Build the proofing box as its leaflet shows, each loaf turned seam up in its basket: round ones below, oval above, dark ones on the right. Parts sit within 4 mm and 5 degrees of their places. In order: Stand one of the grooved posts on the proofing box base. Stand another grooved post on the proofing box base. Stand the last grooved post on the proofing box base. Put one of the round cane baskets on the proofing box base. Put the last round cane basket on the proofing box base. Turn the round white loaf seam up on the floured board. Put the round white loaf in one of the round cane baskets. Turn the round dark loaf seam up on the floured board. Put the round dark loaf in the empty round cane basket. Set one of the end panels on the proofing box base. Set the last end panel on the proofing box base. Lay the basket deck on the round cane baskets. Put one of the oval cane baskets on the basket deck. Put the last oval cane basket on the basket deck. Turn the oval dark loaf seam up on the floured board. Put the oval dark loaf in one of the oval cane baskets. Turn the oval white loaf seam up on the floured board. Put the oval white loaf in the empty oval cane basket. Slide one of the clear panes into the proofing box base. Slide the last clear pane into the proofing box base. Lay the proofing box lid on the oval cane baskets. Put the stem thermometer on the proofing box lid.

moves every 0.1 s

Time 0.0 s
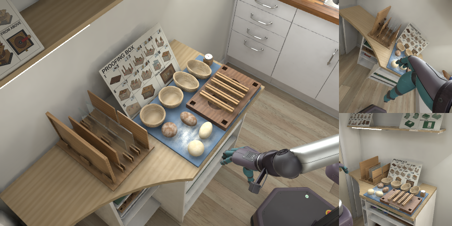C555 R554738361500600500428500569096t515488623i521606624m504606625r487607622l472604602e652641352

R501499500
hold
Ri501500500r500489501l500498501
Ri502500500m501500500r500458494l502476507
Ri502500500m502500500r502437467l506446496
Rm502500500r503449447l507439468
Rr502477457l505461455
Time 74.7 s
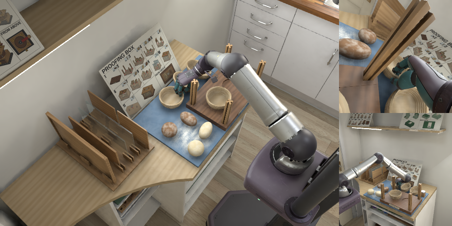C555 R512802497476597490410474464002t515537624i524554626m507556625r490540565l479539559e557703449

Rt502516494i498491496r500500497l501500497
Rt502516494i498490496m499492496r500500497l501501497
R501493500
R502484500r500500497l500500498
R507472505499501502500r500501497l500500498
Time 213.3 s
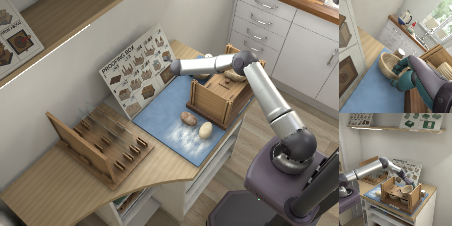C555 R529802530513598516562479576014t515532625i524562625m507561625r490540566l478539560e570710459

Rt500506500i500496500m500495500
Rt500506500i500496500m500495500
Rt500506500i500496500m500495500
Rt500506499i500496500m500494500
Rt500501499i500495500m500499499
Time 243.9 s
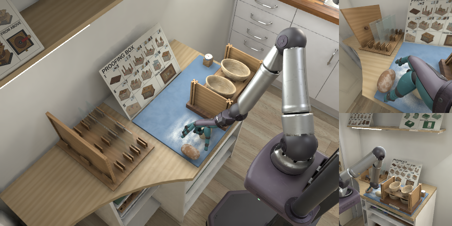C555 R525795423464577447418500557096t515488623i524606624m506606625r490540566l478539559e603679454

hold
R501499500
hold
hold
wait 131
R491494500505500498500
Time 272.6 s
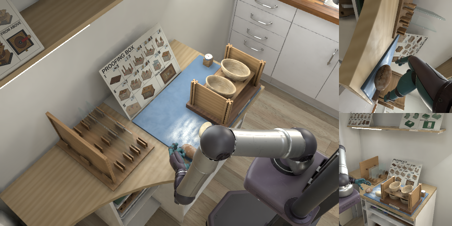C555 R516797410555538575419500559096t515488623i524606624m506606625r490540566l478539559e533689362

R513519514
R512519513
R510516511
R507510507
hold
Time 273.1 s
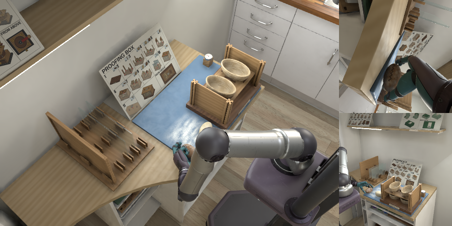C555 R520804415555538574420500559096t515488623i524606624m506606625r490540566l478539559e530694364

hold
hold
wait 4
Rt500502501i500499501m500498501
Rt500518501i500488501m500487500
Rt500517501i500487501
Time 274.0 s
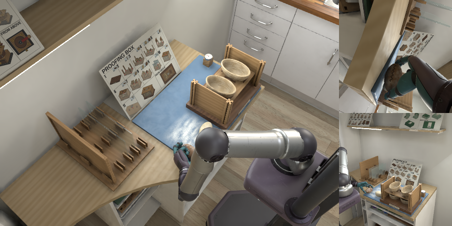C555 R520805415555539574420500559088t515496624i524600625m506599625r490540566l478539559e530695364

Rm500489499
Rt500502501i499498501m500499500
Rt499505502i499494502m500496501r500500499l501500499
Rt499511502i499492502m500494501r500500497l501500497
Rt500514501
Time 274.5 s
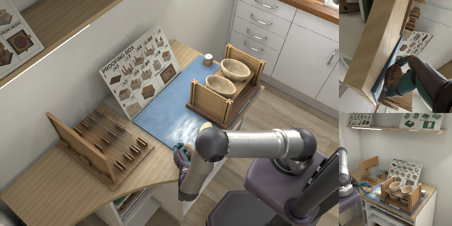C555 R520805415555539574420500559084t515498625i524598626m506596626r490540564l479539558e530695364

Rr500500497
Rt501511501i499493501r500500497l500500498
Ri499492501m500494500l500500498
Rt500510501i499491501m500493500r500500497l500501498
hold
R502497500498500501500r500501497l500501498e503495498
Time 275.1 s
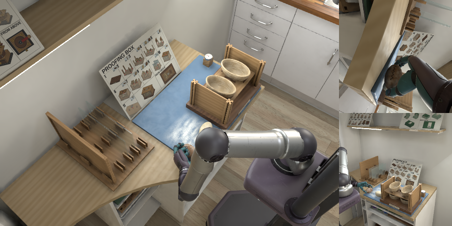C555 R520805415555539574420500559078t515502625i524596626m506594626r490540559l479540554e530695364

R502494500496500503500
R503490501493500506500t500511500r500501498l500501498
R502488501490500508500
R503488502486500511500
R503490502483500513500t500510500i499492500m500494499r500501499l500500499
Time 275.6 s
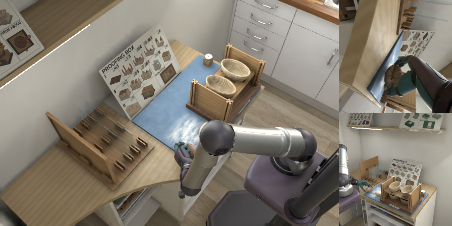C555 R520802415551551569419500559075t515504625i524595626m506593626r490541557l478542552e533686366

R503492503481500515500
R504494503479500516500
R504495503479500516500
R504495503479500516500
R504495503479500517500t499512500i499491501m501494500r499501499
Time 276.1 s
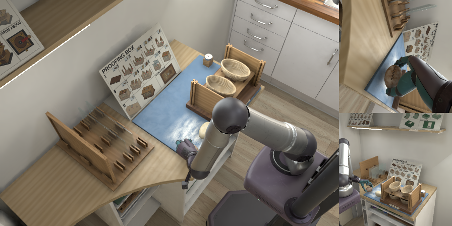C555 R520801416537578551419500559073t516504625i524594625m506591625r490542556l478541551e542672376

R504495503478501517500
R505496504478500517500
R505496504478500516500
R505497504479500516500
R505497503479500516500
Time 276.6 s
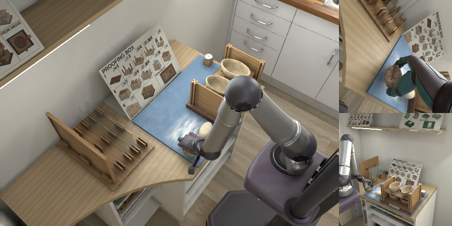C555 R520801416517596524419500559071t515505625i524592626m507590625r490543556l478541551e550663389

R505498504478500516500
R505499504478500517500
R505500504478500517500
R505500504478500517500t502512500i499492500m500495500
R504500503478500517500t502510499i500491499m499496499
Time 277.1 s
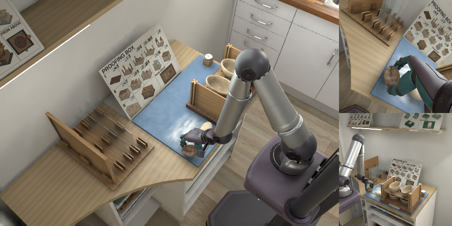C555 R521801417495600493419500559064t514509625i523590626m507587625r490543556l478541551e560663415

R504501503478500517500
R503502503478500517500t501511499m500495500
R504502503478500517500
R504503504479500517500m500495500
R503505504480500516500
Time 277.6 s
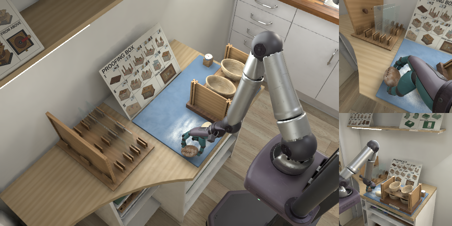C555 R522801417474590464419500559061t515510624i524586625m507587625r490543556l478541551e580674445

R502506503483500514500t501513499i499493500m499491499
R501508502487500510500
R501509501490500508500
R501509500492500506500
R502508499
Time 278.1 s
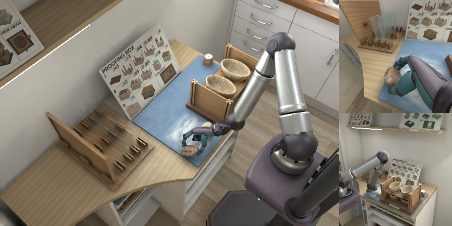C555 R522803418461576448420499559058t515512624i524585625m506586625r490543556l478541551e598690460

hold
hold
Rt500508499i498492500m500492499
R501503498499500499500
hold
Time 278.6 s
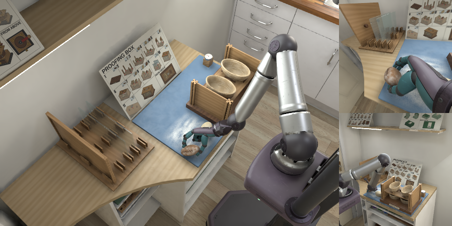C555 R522803418460574447420499559055t515515624i524584625m506584625r490543556l478541551e601693462

hold
Ri499494500m500494500
Rt500504500i499497500m500497500
Rt500499500i500501500m500501500
Rt500497500i500503500m500503500
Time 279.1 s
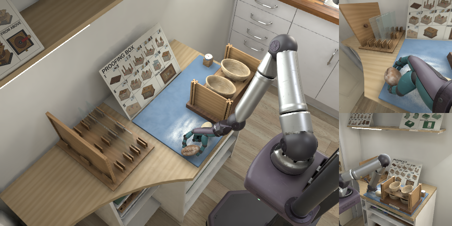C555 R522804418460574446420500560055t515514624i524584625m506584625r490543556l478541551e601693462

Rt500496500i500504500m500504500
Rt500486500i500511500m500511500r500498502l500499502
Rt501477500i499522498m500521500r500499503l500499503
Rt501475497i499517498m500517500r500498507l501497504
Rt502481495i500508499l501499505
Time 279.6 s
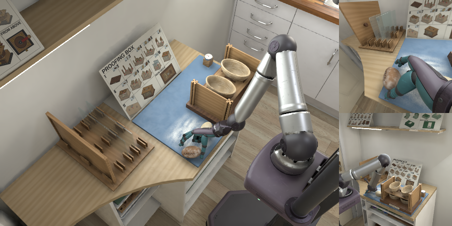C555 R522804417460574446420500559096t515490624i524606624m506605625r490541559l478540554e600694462

Rt501490496
Rt500499500r500500502l501500503
Rt501505502r500500502
Rt501507503r500500502l500500502
Rt499507502r500500502
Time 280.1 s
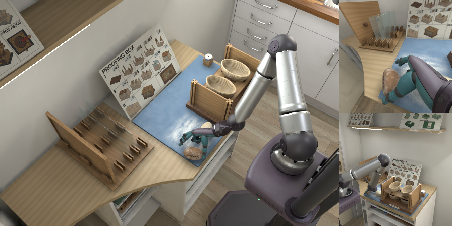C555 R522804417460574446420500559096t517483621i524606624m506606625r490540565l479539559e600694462

Rt497507502l500500501
Rt497507502
Rt497507502
R500500499
hold
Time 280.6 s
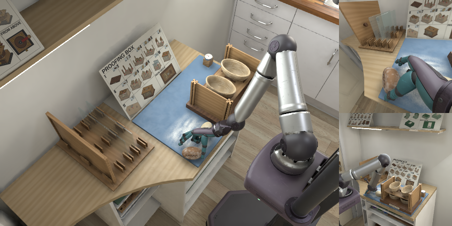C555 R522804418460574446420500559096t514490623i524606624m506606625r490540566l478539560e600694462

hold
Rt500501500
Rt501501500
hold
Rt501500500
hold
Rt501501499
Rt501503500
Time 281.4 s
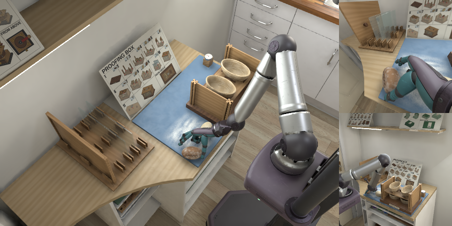C555 R522804417460574446420500559096t515490623i524606624m506606625r490540566l478539560e600694462

Rt501500500
Rt500499501
hold
Rt500499500
Rt500499500
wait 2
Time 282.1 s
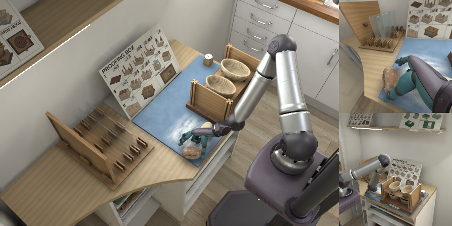C555 R522804417460574446420500559096t515488623i524606624m506606625r490540566l478539560e600694462

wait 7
R501495500
R502488501
R503480501501500499500
R502477500503500498500
R500478498506500496500
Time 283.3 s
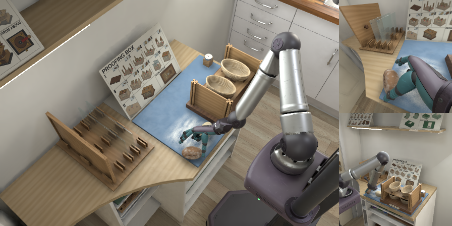C555 R522799418461575447420500560096t515488623i524606624m506606625r490540566l478539560e602688459

R497482496508499494500
R496485494509499492500
R496487493510500492500
R496488493510500492500
R496489493511500492500
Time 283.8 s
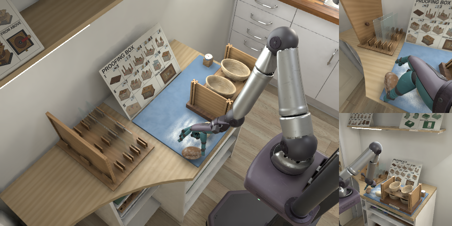C555 R521794417469585457419501559096t515488623i524606624m506606625r490540566l478539560e590671446

R496490494510500492500
R497491495508500493500
R498493497506500495500
hold
hold
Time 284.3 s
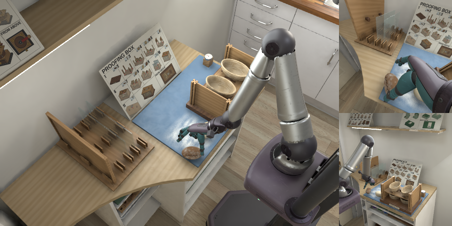C555 R520791415477591466419501559096t515488623i524606624m506606625r490540566l478539560e582662433

R501499499500500500500
hold
hold
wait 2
R499498500505498498500t500501500i500499500m500499500
R496496501510496496500
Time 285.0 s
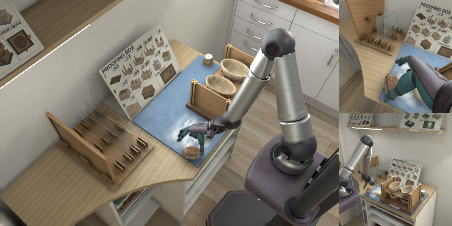C555 R520791415477591467419501559096t515488623i524606624m506606625r490540566l478539560e582661432

R492493500518493493500
R490491498524490491500
R491489495528488490500i500499501
R493488492530487489500
R496489489532487489500i499500500
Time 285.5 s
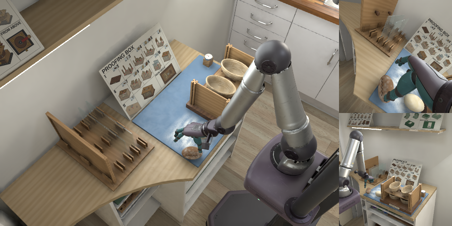C555 R517788415489599492413494548096t515489623i524605624m506606625r490540566l478539560e571654408

R499490486532487489500
R502491484533487488500
R504492483533488487500
R506494481533488487500e486506444
R507497480532489486500e483511449
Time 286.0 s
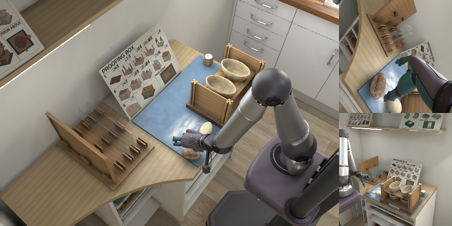C555 R517784411503591541404492526096t515489623i523605624m506606625r490540566l478539560e565653381

R509504481532489485500
R509511483532489485500
R509519485530489486500
R508524489528490488500
R506525495521492491500
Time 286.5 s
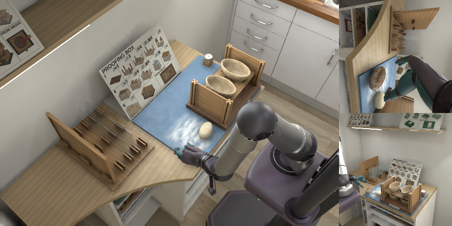C555 R520788405509564576400503509096t515489623i523605624m506606625r490540566l478539560e553664361

R505523501514495494500
R504516503507497497500
hold
hold
hold
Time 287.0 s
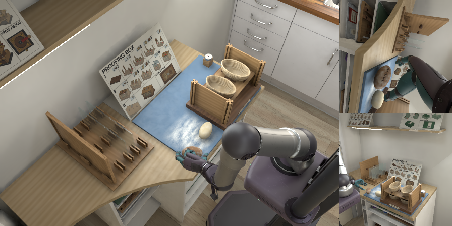C555 R521794406508553584400507505096t515489623i523605624m506606625r490540566l478539560e546674355

hold
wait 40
R501507505501499500500
R502515510503499500500
R502521514
R503523515502499500500
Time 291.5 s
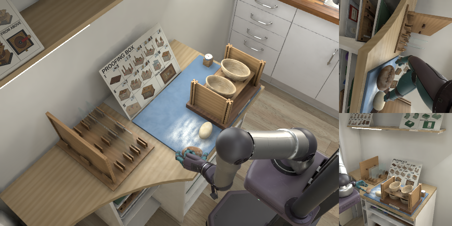C555 R521798409507551586400507504096t515489623i523605624m506606625r490540566l478539560e542679354

R503521515
R503518513
R502512509
hold
hold
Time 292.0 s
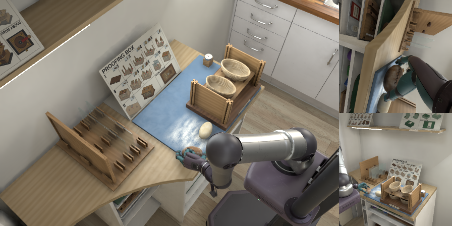C555 R522804413507551586400507503096t515489623i523605624m506606625r490540566l478539560e536687355

hold
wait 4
Rt500513501i501488501m500491500
Rt500517501i501484501m500487500
Rt500515501i500486500m500488500
Rt499504501i499498501m500499501
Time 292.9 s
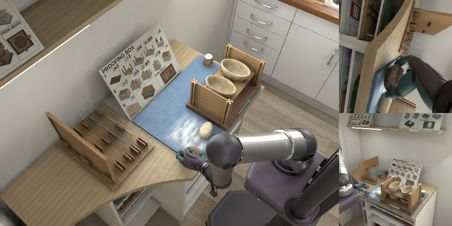C555 R522804413506551586400507503084t516497624i524597624m506597625r490540566l478539560e536687355

Rt499507501i499495501m500497500r500500499l501500499
Rt500513501i499493501m500496500r500500497l501500497
Rt501515501i499492501m500494500
Rr500500497l501500497
Rt500515501i499491501m500493500r500500497l501501497
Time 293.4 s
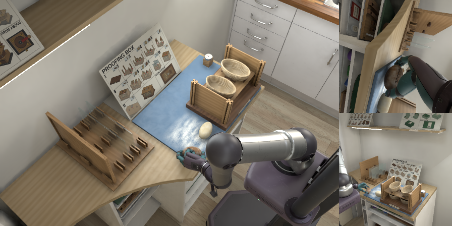C555 R522804413506551586400507503081t515500624i524596625m506596625r490540563l479539557e536687355

hold
Ri500491501r500500497l500500498
Rr500501497l500500498
R501498500
R501493500
R501488500t501513500r500501498l500501499
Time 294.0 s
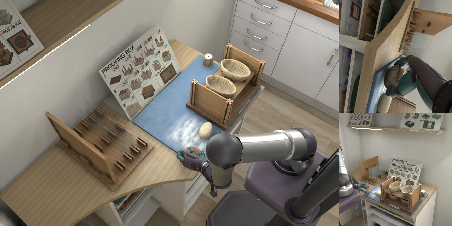C555 R522804413506551586400507503076t515502625i524593625m507594625r490541558l479540553e536687355

R502485500
R502486500i499492501m499494500l500501499
R502490500t500511500i499490500m500494500r500501499l500501499
hold
hold
